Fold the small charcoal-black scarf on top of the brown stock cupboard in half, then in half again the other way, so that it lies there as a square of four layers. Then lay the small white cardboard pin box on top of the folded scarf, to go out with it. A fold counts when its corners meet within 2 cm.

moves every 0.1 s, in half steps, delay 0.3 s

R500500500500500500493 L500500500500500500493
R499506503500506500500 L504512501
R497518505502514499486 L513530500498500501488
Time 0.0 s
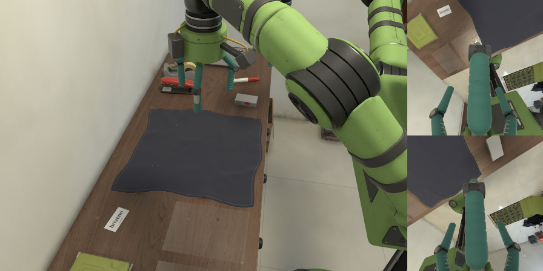C540 R551620486500600500518500598102e620573494 L500596399500600500518500598102e539554342

R495532510502526499500 L523554501498498501500
R492544513504534499493 L532574500496498501493
R491554518504540501500 L536588501
R489558518504544501493 L540596502496498499493e497498484
R489564518504546501500 L540600502e498500492
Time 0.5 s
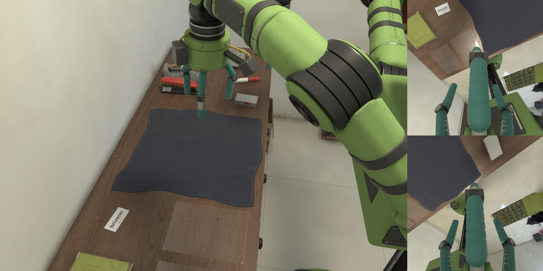C540 R550624487500600501529499596081e619573494 L503602399500600499517501598081e539553339

R489566518504546501492 L540604502496498499492
R489570518505544503500 L540608502496498501500
R489572518505544503493 L540614502496498501493
R489576518505544503500 L542618501496498501500e490516520
R489580518505546503493 L542620501496498499493e490520528
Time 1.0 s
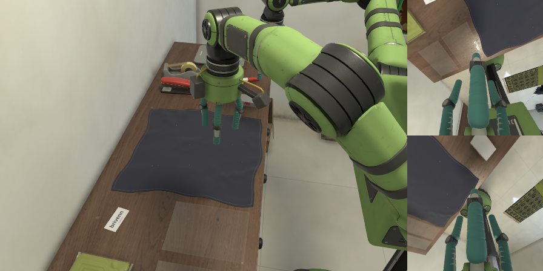C540 R548637491501600504557496582066e617575495 L511622399499600496516504599065e538553338

R489586518503544503500 L540624502e491524537
R489590518503544503494 L541628504496498501494
R489592518503544503500 L540630502496498501500
R489592518505542503500 L539628502e471556541
R492584515505536503497 L534614500498498501497e462566527
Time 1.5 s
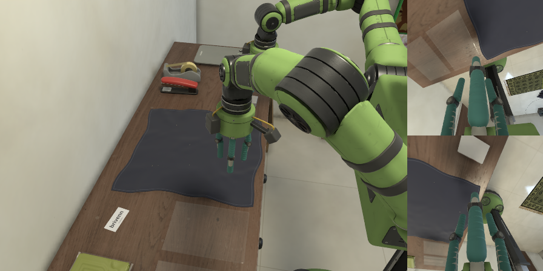C540 R546653494501600506579495561045e613579497 L519647400499600493515507599044e535558344

R493568511503528503500 L525592500e461566515
R496546506503518503500 L517562501500498500500e471548509
hold
R500508500501504502500
R500502500
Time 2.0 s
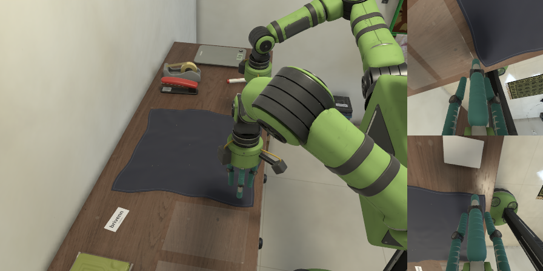C540 R544669497502600509591495540042e607583499 L525668400499600491513509599042e530569349

hold
hold
R501520504 L501522504e490522503
R502542506 L504542507500502500500e482542508
R502562508500502500500 L507562510e475562512
R501566508 L508566512e475566512
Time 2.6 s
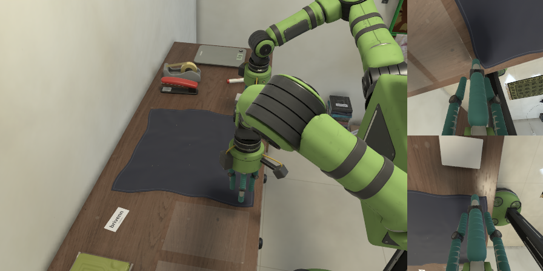C540 R544670497501600509592496538042e606584499 L526670400499600491513509599042e528570350

R502560508 L506560511500502500500e478562509
R501548504 L504548505e483550506
R503534501 L503534501e488536502
R499522498500500500490 L502524499500500500490e489530497
R499514498502500499500 L501514502498500501500e491526499
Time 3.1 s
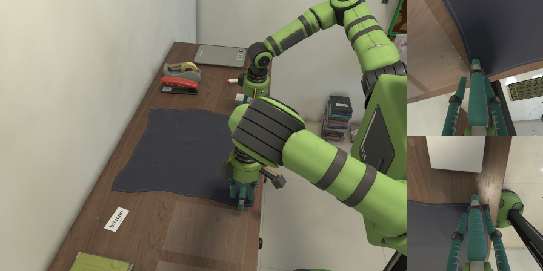C540 R544681499501600509593495538042e603587500 L527681402499600491514509599042e524580351

R498506494504500501482 L500506506496500501481e495522504
R500506494508500499500 L500504506492500501500e497526509
R500506494510500499490 L501504508490500501489e501524515
R499506492511500496500 L501506508486500502500e503530522
R498506494514500498493 L501506508486500502494e506526525
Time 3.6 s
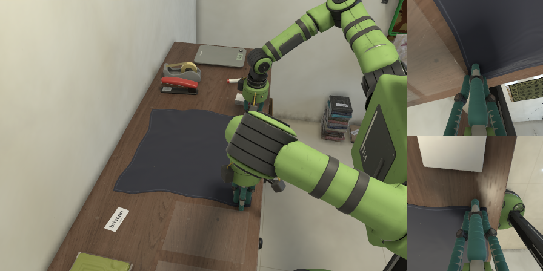C540 R544684498501599511593495538022e601588500 L527685402498599490514510598022e522587352

R500508494511500496494 L501508508488500502494e504526518
R499508496 L500508506e499526509
R499506496502500499500 L499506504e496522499
R499502498 L499502503e494516494
R500490500 L499492503
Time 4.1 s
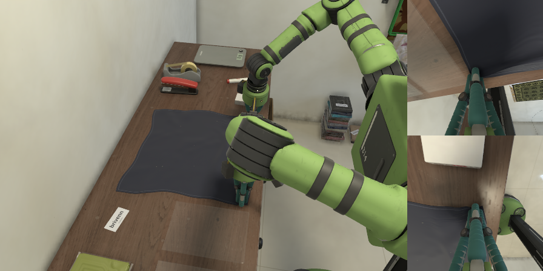C540 R544685497502598519592491537005e596585498 L527685404497598482514518597007e523592355

R500476500 L501476502
R500456500 L501456502
R502442499 L500442500
R502452499 L501452497
R502472499
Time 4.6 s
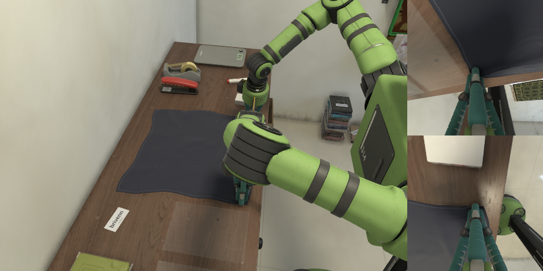C540 R544682497502598518592491537005e598584498 L527682404497598481514519597007e522593354

hold
hold
hold
L500498500
hold
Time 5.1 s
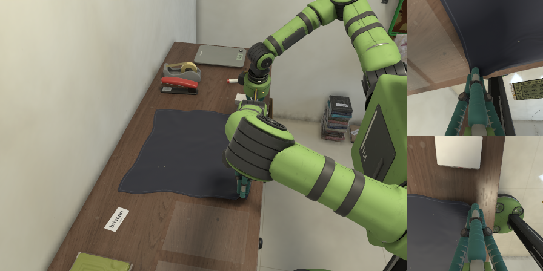C540 R544676497502598518592491537005e601583498 L527676404497598481514519597007e522589352

R500498500 L498498501
R499488498498504501500 L488490502502504499500
R499476496496508501500 L472476505504508499500
R498452492492516502500 L451454510508514498500
R499432490491520505500 L430432512511520494500
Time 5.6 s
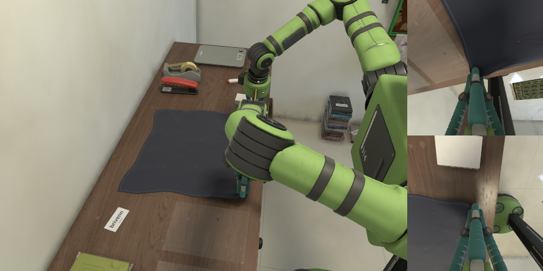C540 R544676496502598518593491537005e601582498 L527676404497598481515519597007e522589352

R498412488487526506500 L414412515513524494500
R499398485487528504500 L406396516513528494500
R499386485487528504500e536464486 L408384515513528496500
R499378485487528504500 L412378514513528496500
R499370485489526504500 L421370511511526496500
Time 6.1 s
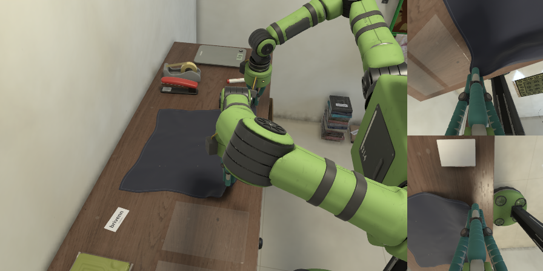C540 R544662494501599511597496524005e608580498 L514662407499599489528511595007e521586346

R499364485490522501500 L434364509511522496500
R502360487492518501500 L449360506510518499500
R503358489494514500500 L465358503508514499500
R505358488494510500500 L477360501507512502500
R505360490 L489360497506508504500e535444516
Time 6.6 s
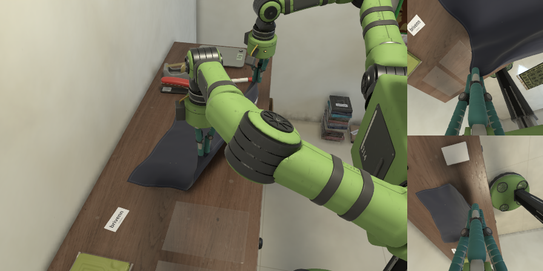C540 R544636492500600504600500507005e613571494 L498636409500600497544503590007e522580345

R505362490497504499500 L494364496506506506500e539442517
R506364492498504501500 L496364495505504509500e542444520
R508368491 L496370495508504512500e540448514
R506380492498504501500 L494380496512504517500
R492428502 L480426504514502517500
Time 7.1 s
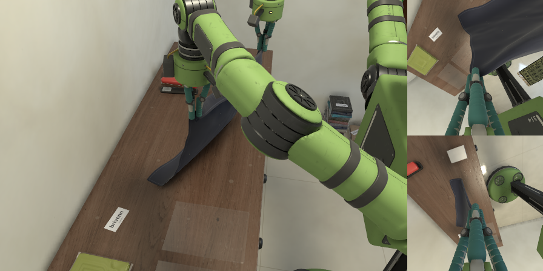C540 R545608490500600501600500502005e614561487 L495608408497600502549500587007e529569348

R473482515 L463480516513502515500
R451538531 L445538531508500512500
R434572542 L434574542506500513500
R427592549 L429592548506500513500
R426598549 L427596549509500514500
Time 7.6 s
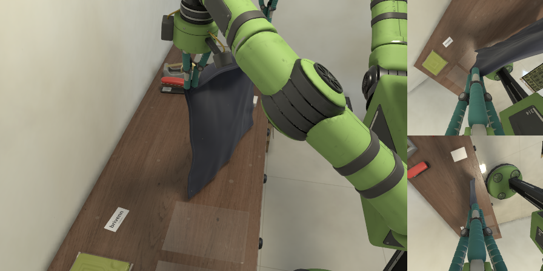C540 R542595490500600500600500500005e609555483 L491595409487599510551498586007e532565349

R427600549 L427598547511500515500
R426602549 L427600547512500517500
R426604549 L425602547515500520500
R426604549 L427604547515500520500
R429602546 L430602544518500522500
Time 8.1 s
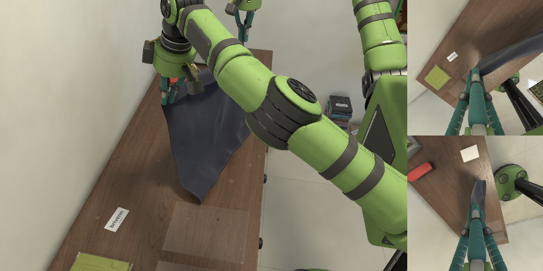C540 R528614500501600499600499500005e596561486 L477614419478596515551498586007e528576355

R432600543 L434600542520500523500
R436598542 L437596539526502521500
R440594541 L441594538529504518500
R448580534 L449580531529504512500
R460562526 L461562523525504507500
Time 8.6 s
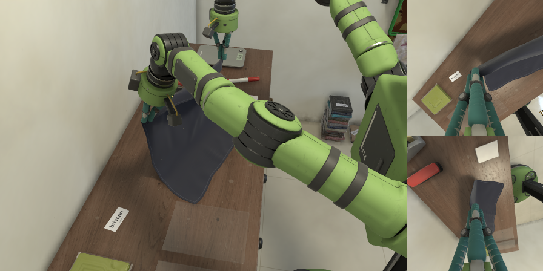C540 R514634509501600499600499500005e579570486 L463634428465590526551495586007e525588357

R476538516 L475536514518502505500
L489516506
hold
R500500500
hold
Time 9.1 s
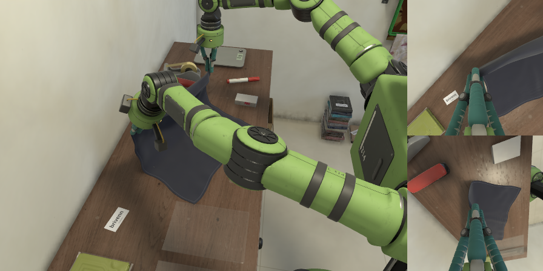C540 R506646514500600500600500500005e570578485 L455646432461583540554485583007e522597355

hold
hold
hold
R511502488 L511502488492500494500
R524506476 L524506476486500488500
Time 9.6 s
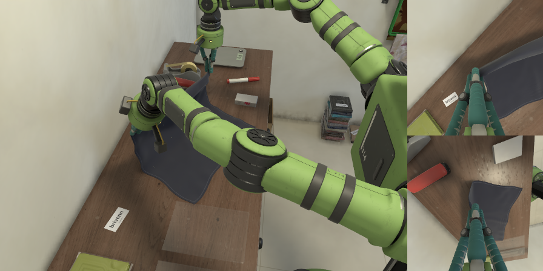C540 R506646514500600500600500500005e569579485 L455646432461582541554485583007e521598354

R538514460 L538512460477500480500
R550520452 L550518452473500475500
R554526447 L554526447469500470500
R557536448e557478515 L559536447471500467500
R561548449 L561548449471500467500
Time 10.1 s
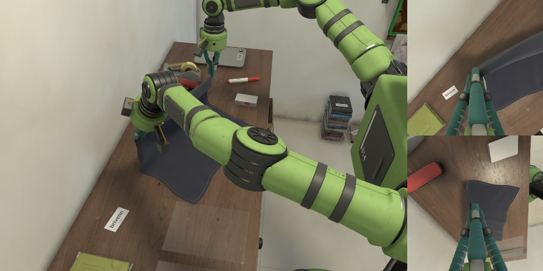C540 R511648509500600500600500500005e576576487 L460648427468589532553488584007e521596354

R564562450 L566562449473500469500
R566574451 L564574452474500473500
R562580457 L560580459477500476500
R550574467 L549576469481500481500
R537562478 L537564479485500486500e502522506
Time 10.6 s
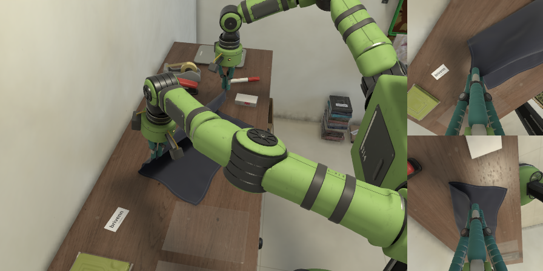C540 R523658499500600500600500500005e587573491 L472658417488598514551494586006e521598353

R521540487 L522540489
hold
L504506499497500499500
R502502499
hold
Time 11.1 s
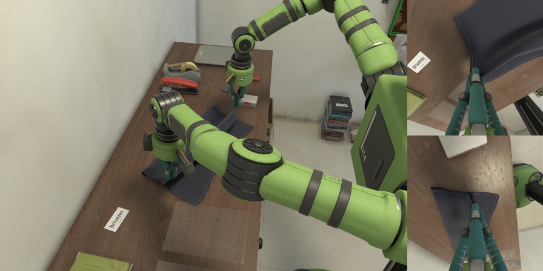C540 R530669494500600500600500500005e590575493 L479669413497600505550497586006e520602353

hold
hold
R503504497 L512504498497500499500
R507508496 L522508497
R508512493 L532510494495500497500
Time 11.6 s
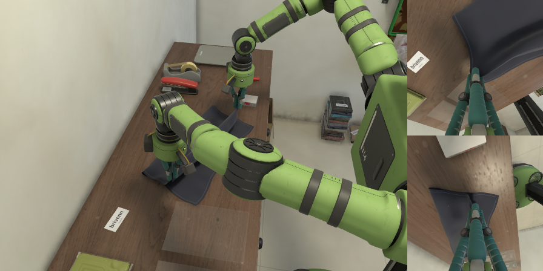C540 R530669494500600500600500500005e590575493 L479669413498600504550497586006e521603354

R508510493500500500525 L532510494495500497523
R506504494 L523506495
R503498497500500500540 L513500496497500499540
R502492499500500500532 L504492499500500500530
R500486500 L502486499500500500500
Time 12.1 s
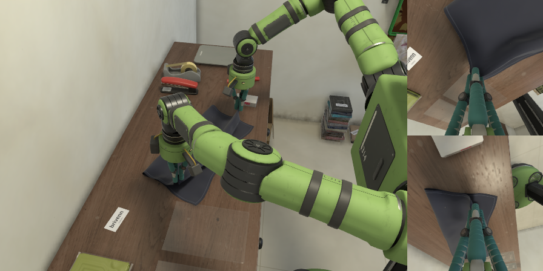C540 R532671493500600500600500500018e590576493 L485671412499600502550499586020e520602352

R500476500 L500476500
R500466500 L500466500
R500452500 L500450500
R500444500 L501442502
R502454499 L502454499
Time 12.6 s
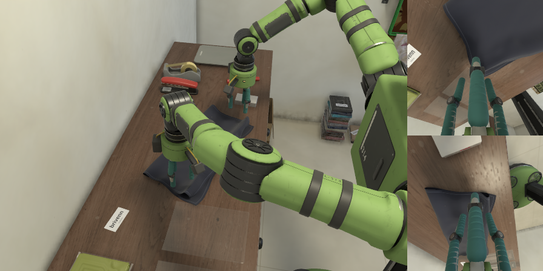C540 R532668493500600500600500500050e592574493 L485668412499600501550499586050e520600351

hold
hold
hold
R498500501
hold
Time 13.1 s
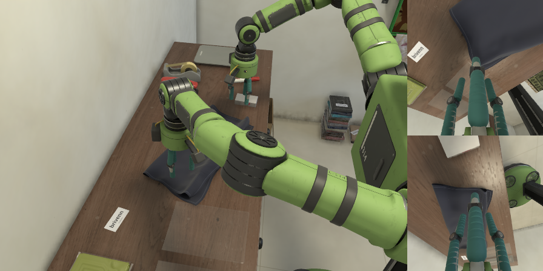C540 R532660493500600500600500500050e595572493 L485660412499600502550499586049e520596350

R502500499497500503500 L500500500503500497500
R508500499490502507500 L501500496510500493500
R515504501479502513500 L501504491519498488500
R520506504470504518500 L505506488528498483500
R524510503463504522500 L506510486533496479500
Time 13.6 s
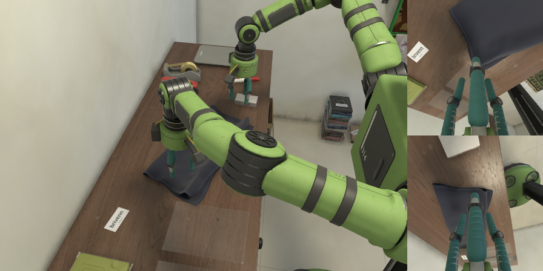C540 R532660493499600498600501500050e596572493 L485660412500600503550497586049e520596350

R524512503462504525500 L504512486537496478500
R521518500460504526500e579582523 L503516484537494478500
R518520498459502524500 L502518487539494477500
R516524499459502524500 L502522487539494477500
R515524499459500524500 L500524487539494479500
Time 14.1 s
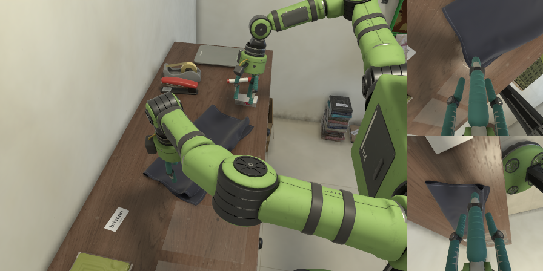C540 R537662494484596475599516495050e612587500 L486662409513596524546472584049e515600336

R514526504460502526500 L501526489539496479500
R512526505460502526500 L499526490540494481500
R511528507460502526500 L499528490540494481500
R509530508460500526500 L499530490540492481500
R506534506460500526500 L499534492540492481500
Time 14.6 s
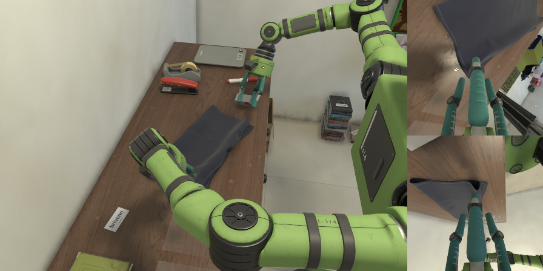C540 R540666494468581450595530488050e619594501 L486667407525583550537444574049e514611323

R504540507460500526500 L498540492540492481500
R502538506466500524500 L497538497537494484500
R502534506473500519500 L497530499530496488500e521572493
R501526504482500514500 L497522499522496491500e523570499
R501518504486500509500 L499520496515496493500e522564503
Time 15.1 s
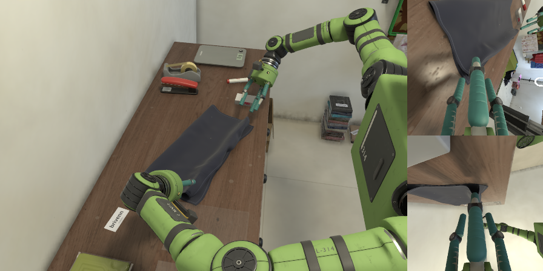C540 R541673495456557431589541478050e617606502 L486673405531563571525422557049e516626315

Re501534497 L498514494e518544503
Le509522501
hold
R502502499
hold
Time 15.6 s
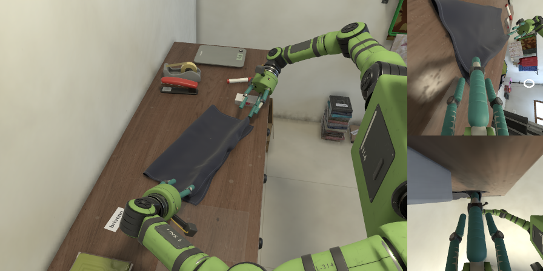C540 R541677496453547426586544473050e616615501 L486677405532553578520415549049e520637316

R499500498
L500500500
R495496491 L504498507
R490494482 L508496518
R484492471 L513496527
R481494466 L517496532
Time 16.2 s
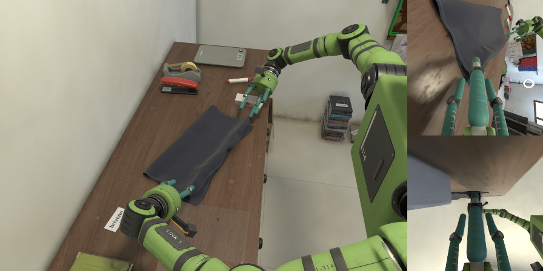C540 R541677496453547426586544473050e616615501 L486677405532553578520415549049e520637316

R478496465 L521498533
R481498466 L522498531
R487500473 L522500522
R497500478e509496501 L518500511
R503500484e511498501 L518500503
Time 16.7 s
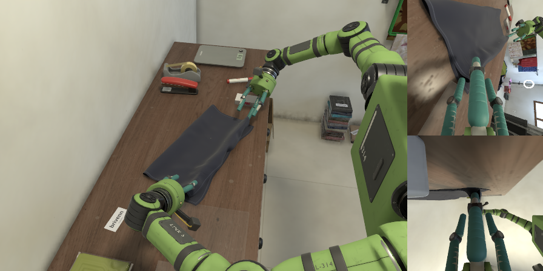C540 R538676490453547426586544473050e616613502 L488676410532553578520415549049e520637318

R510500480498498501500e529522493 L518500496
R520500479498500501500e557564482 L524500490
R529500478e570576475 L528500483
R537500484e574572470 L535498478
R539498483503502501500e564554471 L538498475
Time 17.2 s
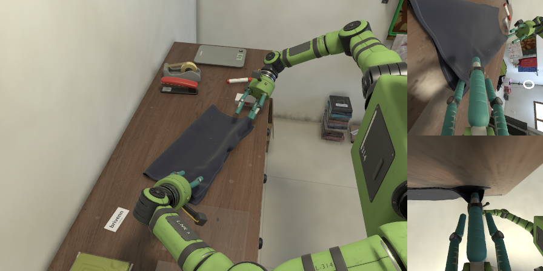C540 R537676485453547425586544474050e620616501 L492676412532553578520415549049e521638315

R539498479e558542471 L538498473
R539496479e553538470 L537500471
R543496482e551536469 L534496470
R542490486e547530470 L532490469
R542478493e541526472 L524478465
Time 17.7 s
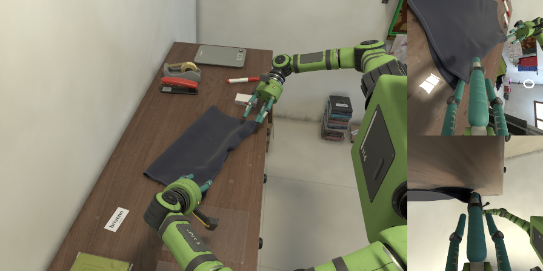C540 R545676481452547426586544473050e633627495 L499676408532553578520415549049e523639306

R535470497e534524474 L516470465
R523474501e522518482
R513486500 L502484487
hold
hold
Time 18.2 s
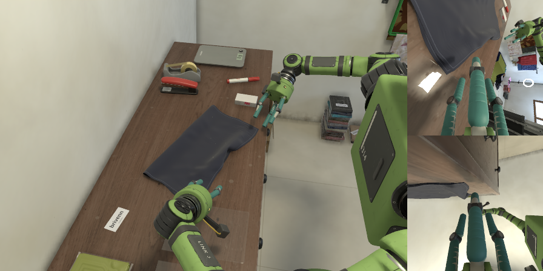C540 R553672479452547426585544473050e641633490 L504673401532553578520415549049e525637298

L500500500
R500498500500500500503 L500500500500500500503
R488498508 L503490489495500504500
R468496519500500500505 L503478472487500506508
R440494534502500499500 L503460451477498514500
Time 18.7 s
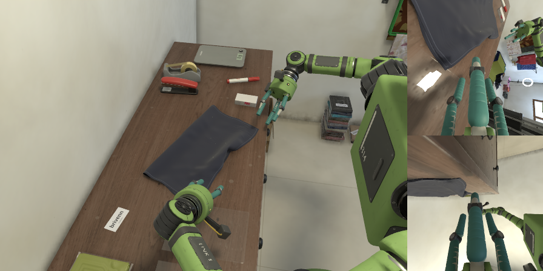C540 R554671479452547426586544473050e642633489 L505672400532553578520415549050e525637297

R413490549503500497504 L506452433468498517505
R408490555505500496500 L506454433468498517500
R419490549505500496500 L505464444473498513500
R436494544506502498500 L504476454478500511500
R447494538506502498500 L505480463482500510500
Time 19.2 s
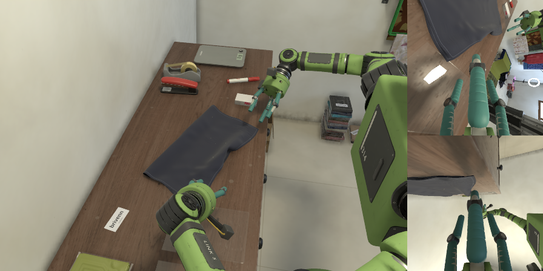C540 R544670484453548425586544474061e629629496 L505666392527565571525424559063e524628290

R449496537506502498504 L503482463482500510505
R443496539509502495500e434536496 L504482461480500511500
R435496540511500494500e419554489 L503482457478500511500
R428494542513500494500e402554483 L504484453476498512500
R423496542516500491503e389536483 L506482446475498512504
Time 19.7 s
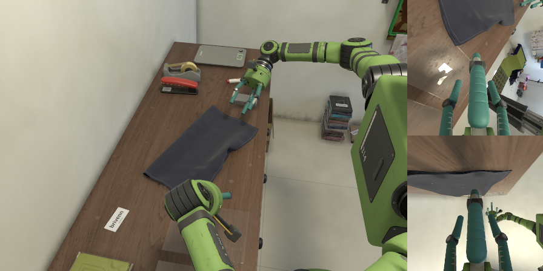C540 R533669492454551427587543475065e618625500 L506661384522575562530434569068e524622286

R423496542522500484500 L506482435469498516500
R435498538531500479500 L506482429466498517503
R458500526538502475500 L505486431468498517500
R482506516544502473500 L505490444475498512500
R500510506544502473500 L504494467483500507500
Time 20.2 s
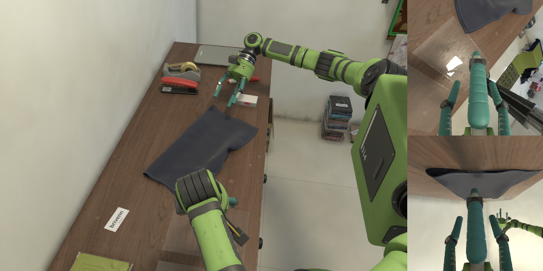C540 R518669501458561433590539480068e595633496 L507657373513588547535452581074e526613281

R508514504544500473500
R511516501544500473500
R512520498544500473500
R518520496544500473500
R521520493542500474500 L500500500
